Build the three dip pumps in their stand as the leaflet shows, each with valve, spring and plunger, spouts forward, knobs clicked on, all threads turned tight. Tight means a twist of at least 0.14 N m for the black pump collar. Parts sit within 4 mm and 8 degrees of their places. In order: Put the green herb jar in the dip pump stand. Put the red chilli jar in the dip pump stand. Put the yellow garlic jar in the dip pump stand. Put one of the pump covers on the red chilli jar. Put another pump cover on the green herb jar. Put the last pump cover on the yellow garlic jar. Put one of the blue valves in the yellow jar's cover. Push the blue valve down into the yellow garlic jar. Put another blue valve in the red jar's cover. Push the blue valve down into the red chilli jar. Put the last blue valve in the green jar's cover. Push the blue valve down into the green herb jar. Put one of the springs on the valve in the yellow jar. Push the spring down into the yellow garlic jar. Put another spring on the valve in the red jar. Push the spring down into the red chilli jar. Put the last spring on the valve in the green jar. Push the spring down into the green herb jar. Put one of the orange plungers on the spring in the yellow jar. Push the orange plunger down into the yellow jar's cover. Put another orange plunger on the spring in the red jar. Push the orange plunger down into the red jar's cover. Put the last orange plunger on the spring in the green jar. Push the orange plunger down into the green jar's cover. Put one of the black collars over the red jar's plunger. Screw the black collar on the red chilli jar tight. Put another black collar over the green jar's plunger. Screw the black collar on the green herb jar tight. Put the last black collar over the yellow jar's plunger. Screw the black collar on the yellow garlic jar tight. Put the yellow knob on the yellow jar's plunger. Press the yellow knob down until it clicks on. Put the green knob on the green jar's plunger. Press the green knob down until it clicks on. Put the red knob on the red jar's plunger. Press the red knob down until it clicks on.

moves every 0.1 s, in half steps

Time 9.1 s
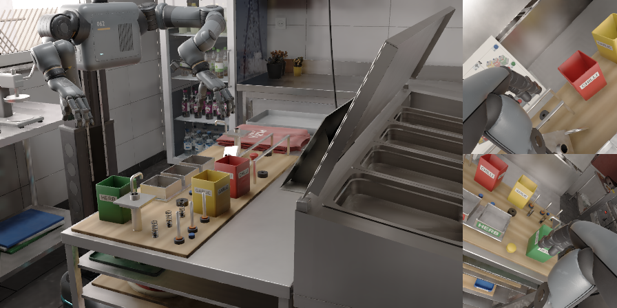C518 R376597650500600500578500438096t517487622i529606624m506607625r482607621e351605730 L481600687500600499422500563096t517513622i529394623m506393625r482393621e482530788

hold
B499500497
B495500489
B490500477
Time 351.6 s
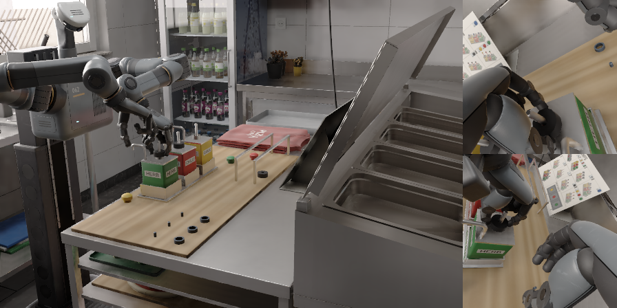C518 R429604608497600499588503547036t517521624i526573625m506573625r487540566e322559602 L440622643500600500402500519020t516479624i526429625m506457574r487460567e449571733

L500500500500518500500t501493499i499507498m500500498r500500498
L500500500500536500500t502490498i499512497m500500497r500500497
L503500501501566502500t501489498i499512497e524498553
L504500500501594502500t501489498i499513497m500500497r500500497
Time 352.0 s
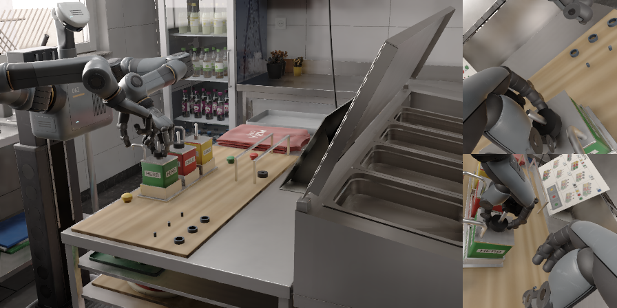C518 R429604608497600499588503547036t517521624i526573625m506573625r487540566e322560602 L440622642500600501416499554018t517478623i526430625m506457572r487460564e452570740

L502500499499608503500m500500497r500500497e529508583
L501500497499612503500t501489498m500500497
L501500497499606503500m500500497r500500497
L502502499499596503500e505494529
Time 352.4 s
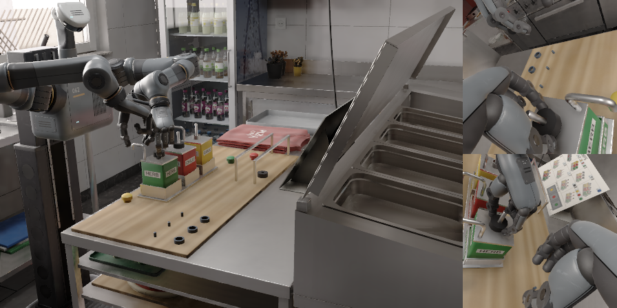C518 R429604608497600499588503547036t517521624i526573625m506573625r487540566e322560602 L441622642500600501480499598018t516478623i526430625m506456568r487460560e456573753

L499500498499592503500m500500497r500500497
L499500498498590501500
L499502498499592503500m500500497r500499498
L497500499501598502500
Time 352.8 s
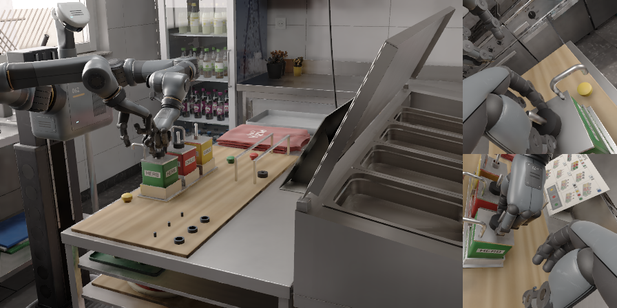C518 R429604608497600499588503547036t517521624i526573625m506573625r487540566e322560602 L441622641500600500546500589018t516478623i526430625m506456565r487459558e456575752

L496500500501596502500
L496500500501562502500m500499499r500499499
L496500500500524500500
L499500503
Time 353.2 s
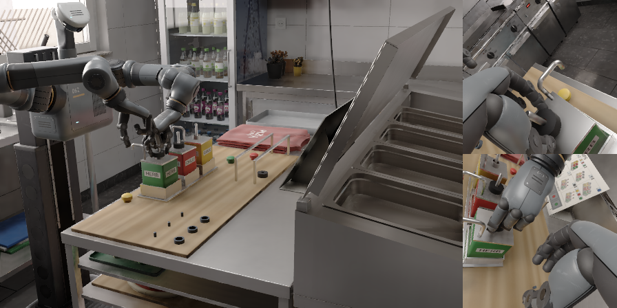C518 R429604608497600499588503547036t517521624i526573625m506573625r487540566e322560602 L440622641500600500576500565018t516478623i526431625m506456564r487458557e453580742

L500500504500500500500
hold
Lt502493499i500508498r500499500
Lt501498500i500502500r500499500
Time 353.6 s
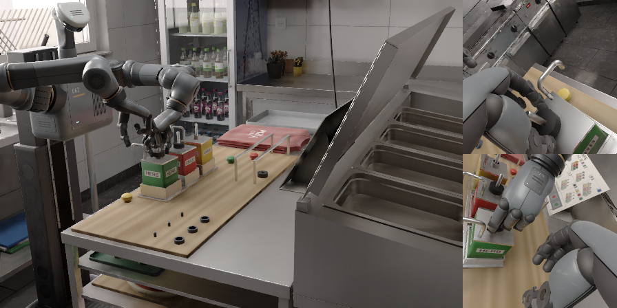C518 R429604608497600499588503547036t517521624i526573625m506573625r487540566e322560602 L440622641500600500575500566019t515478623i526430625m506456564r486458557e453580742

L501500502500494500500t500501500i500499500r500501500
L502500503500480500500t500502500i500499500r500501500
L503500505500460500500t500502500i500499500
L505500504501436497500t500503500i500498500
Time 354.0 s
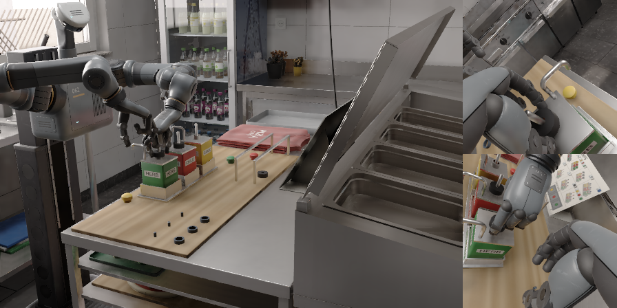C518 R429604608497600499588503547036t517521624i526573625m506573625r487540566e322560602 L440622641500600500559500581022t515480623i526427625m506455564r487458557e455580746

L506500503501416497500t501504500i501496500m500501503r500500502
L504500502499410498500i500496499m500500506r500501505
L500500504497410499500m500500506r500501507e503476526
L499500503498408501500t501501500m500500506r500501506
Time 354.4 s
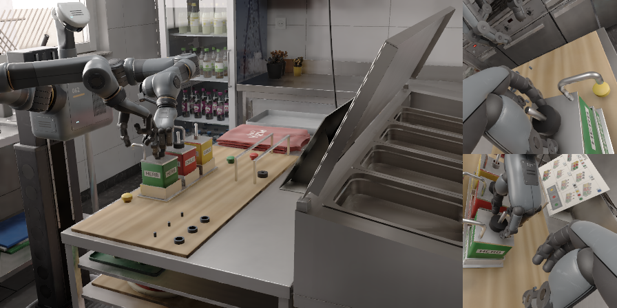C518 R429604608497600499588503547036t517521624i526573625m506573625r487540566e322560602 L441622642500600501497499600027t516483623i526423624m506456569r487460562e456573755

L499498503500404500500i500500501m500500505r500500505
L498498501499398498500m500500505
L498498501499394498500i500501500r500500502
L497498502499390498500
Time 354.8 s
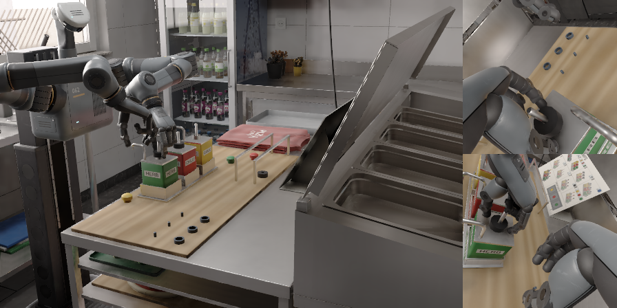C518 R429604608497600499588503547036t517521624i526573625m506573625r487540566e322560602 L441622643499600500429499570027t517483623i526424625m506456575r487460566e455571749

L497498502501388497500e468488417
L497498502501398497500
L497498502501438497500
L498500501502478499500
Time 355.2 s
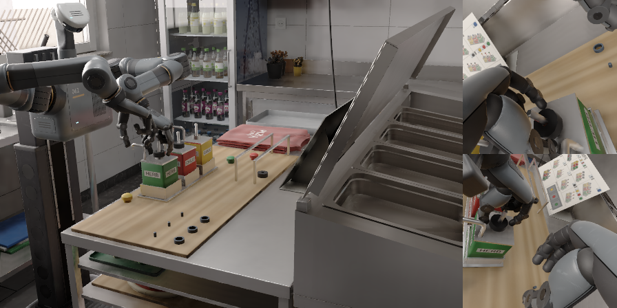C518 R429604608497600499588503547036t517521624i526573625m506573625r487540566e322560602 L440622643500600499402501519027t517483623i526424625m506456575r487460566e449570734

hold
hold
hold
hold
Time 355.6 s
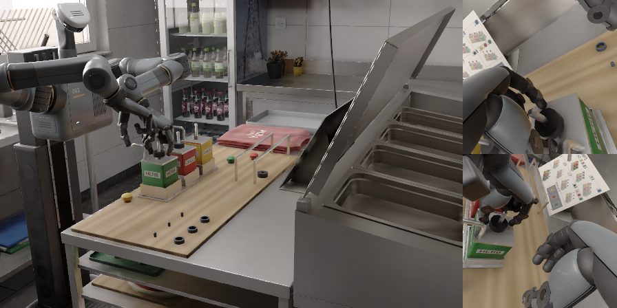C518 R429604608497600499588503547036t517521624i526573625m506573625r487540566e322560602 L440622643500600500402500518027t517483623i526424625m506456575r487460566e449570734

hold
hold
hold
L499500498t500495500i500504500
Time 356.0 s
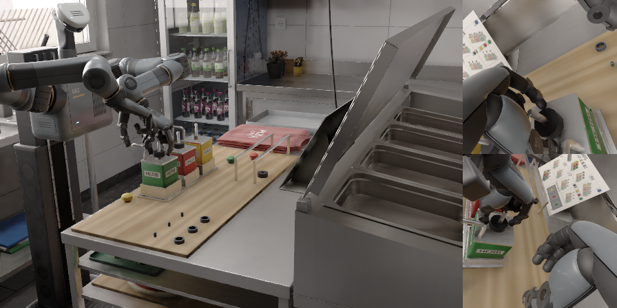C518 R429604608497600499588503547036t517521624i526573625m506573625r487540566e322560602 L440622643500600500402500518027t517483623i526424625m506456575r487460566e449570734

L498500497
L495500496500502500500i500504500
L495500496t500501500i500504500
L499500498500502500500i500504500
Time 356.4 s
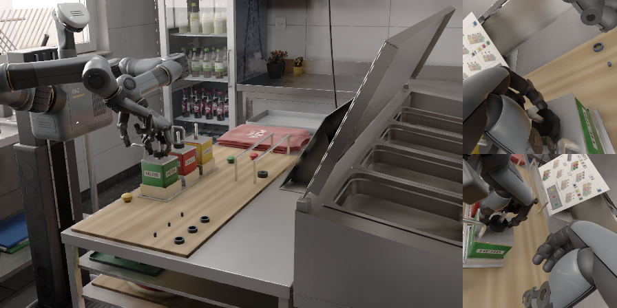C518 R429604608497600499588503547036t517521624i526573625m506573625r487540566e322560602 L439622642500600500402500519022t516480623i526428625m506456575r487460566e448570733

L500500500500504500500t501499500i500501500
L500500500500516500500t501494499i500504499m500500498r500500499
L500500500500536500500i500503499m500500497r500500497
L502500499501568502500t500494499i500504499e525500552
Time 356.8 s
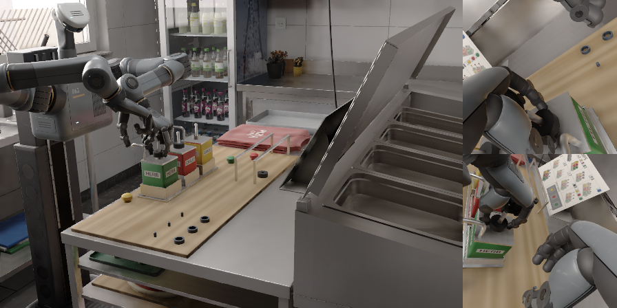C518 R429604608497600499588503547036t517521624i526573625m506573625r487540566e322560602 L439622642500600501408500539020t517479623i526429624m506456573r487460565e450570736

L503500498499594503500m500500497r500500497
L504500500499608503500i500505500m500500497r500500497e529510578
L503500498498610501500t500494499i500505499m500500497
L502500496498604501500t500493499i500507499m500500497r500500497e513504550
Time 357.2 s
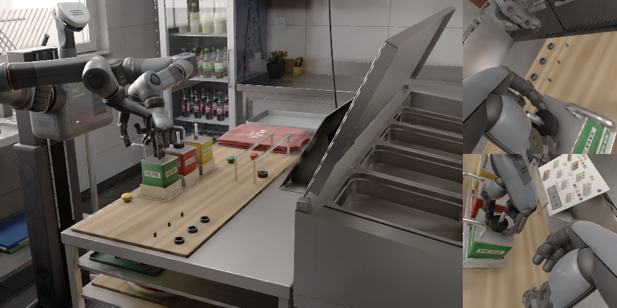C518 R429604609497600499588503547036t517521624i526573625m506573625r487540566e322560602 L440622642500600501462500593019t517479623i526430625m506456569r487460561e455572751

L502500496499596503500t500491499i499507498m500500497r500500497e505492529
L501500495499592503500t500490498i499508498m500500497
L501500495499590503500t500488498i499509498m500500497r500499498
L500500496501592502500m500500497
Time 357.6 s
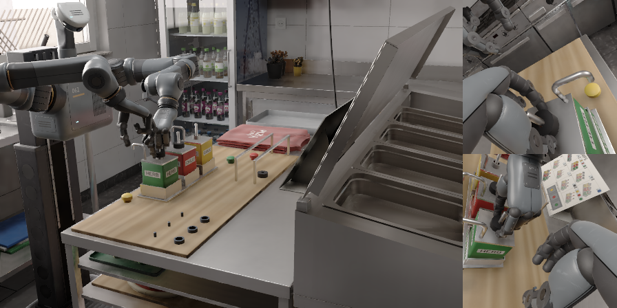C518 R429604609497600499588503547036t517521624i526573625m506573625r487540566e322560602 L440622641500600501530499596019t517478623i526431624m506456566r487459558e456573753

L500500496501598502500r500499499
L497500495499596503500m500499498r500499499
L495500496499562503500
L495500499499524503500
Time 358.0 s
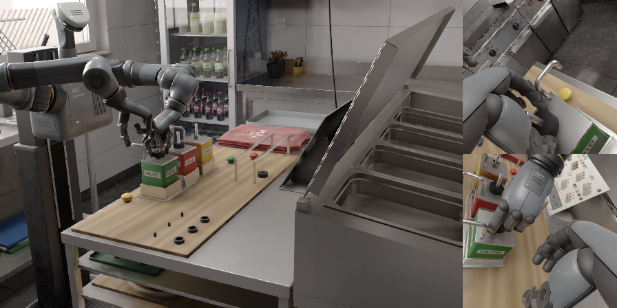C518 R429604608497600499588503547036t517521624i526573625m506573625r487540566e322560602 L440622641500600500575500566019t517478623i526431624m506455563r487458557e453580743

L497500499
hold
hold
L498500497502498499500t501492499i500506499r500499499
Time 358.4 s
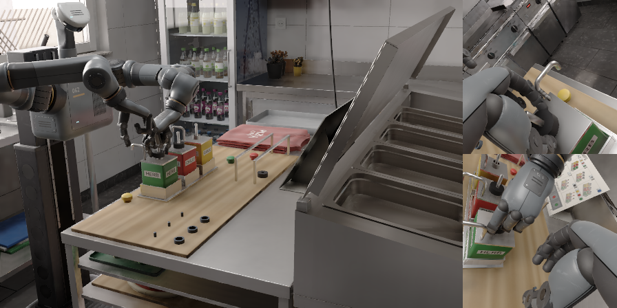C518 R429604609497600499588503547036t517521624i526573625m506573625r487540566e322560602 L440622641500600500575500566019t516478623i526431624m506455563r487458557e453580742

L498500497502496499500t500498500i500502500r500499500
L499500498500484500500t500501500i500499500r500501500
L501502497500466500500t500501500i500498500r500501501
L502502499500440500500t500501500i500498500
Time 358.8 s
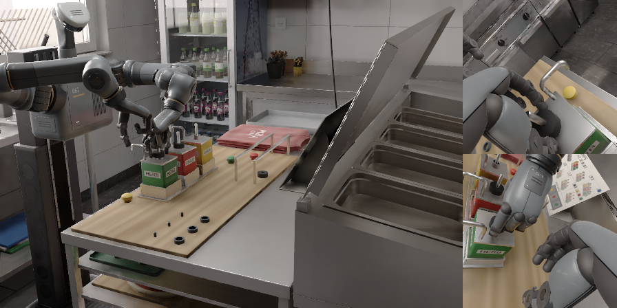C518 R429604608497600499588503547036t517521624i526573625m506573625r487540566e322560602 L440622640500600500561499579023t516481624i526429625m506455563r487458557e454579745

L501500502500418500500t500501500i500497500
L500500504500410500500t500502500i500497500
L500500504499410498500
L499500503499410498500i500498500m500501504r500501503e502486515
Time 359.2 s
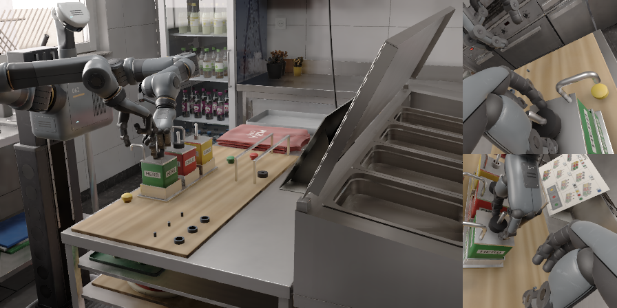C518 R429604608497600499588503547036t517521624i526573625m506573625r487540566e322560602 L440622641500600501500499600026t516483624i526426625m506455563r487458558e456572753

L499500503497404499500t501501500i500498500m500502507r500501505
L501500502499400498500m500501508r500502506
L500498500499394498500m500500507r500501506
L498498501499390498500m500500505e477482432
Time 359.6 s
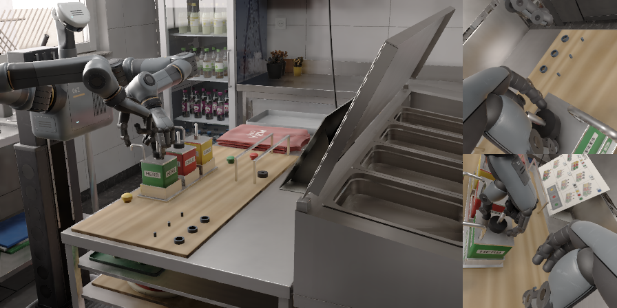C518 R429604609497600499588504547036t517521624i526573625m506573625r487540566e322560602 L440622642499600500431500573027t517483624i526424625m506456572r487460565e455571748

L497498502499388498500m500500503
L497498502501394497500r500500501
L497498502502430499500
L498500501502472499500
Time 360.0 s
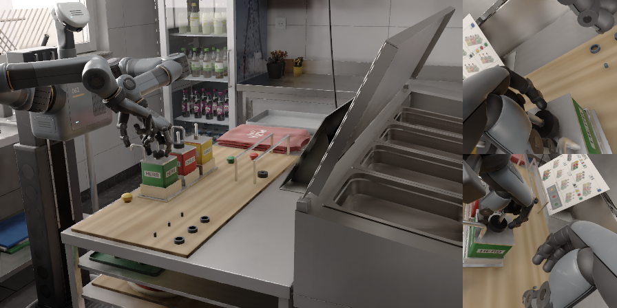C518 R429604608497600499588503547036t517521624i526573625m506573625r487540566e322560602 L439622641500600499402500519027t517483624i526424625m506456574r487460566e448570733

L502500503
hold
hold
hold
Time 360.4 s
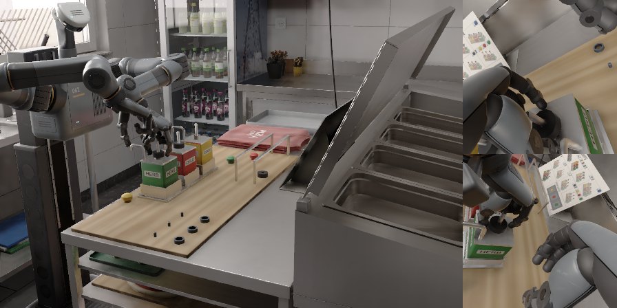C518 R429604609497600499588503547036t517521624i526573625m506573625r487540566e322560602 L439622642500600500402500518027t517483624i526424625m506456574r487460566e448570732

L497500499t500495500i500504500
hold
L498500501500502500500t500495500i500504500
Lt500499500i500504500
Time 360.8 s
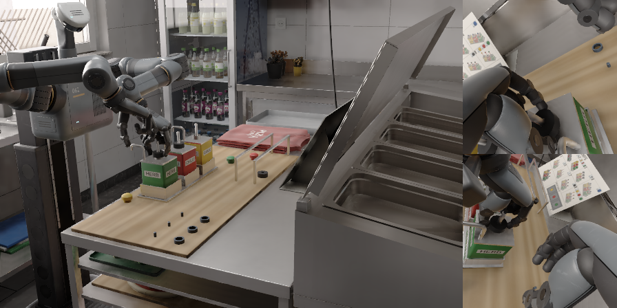C518 R429604608497600499588503547036t517521624i526573625m506573625r487540566e322560602 L439622642500600500402500519021t517480624i526428625m506456574r487460566e448570732

L499500503500502500500t500501500i500504500
L499500503500504500500t500498500i500501500
L500500500500518500500t500493499i499505499m500500499r500499499
L500500500501536502500m500500497r500500497e514494529
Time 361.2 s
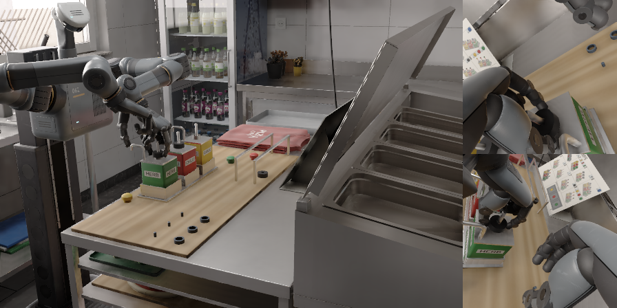C518 R429604608497600499588503547036t517521624i526573625m506573625r487540566e322560602 L439622642500600500404500529019t517478624i526429625m506456574r487460566e449570734

L503500501501566502500t500496499
L503502498501594502500t500495499i499506499m500500497r500500497
L503502498499608503500t501494499i500507499m500500497r500500497e530510580
L503500498499610503500t501492499m500500497r500500497
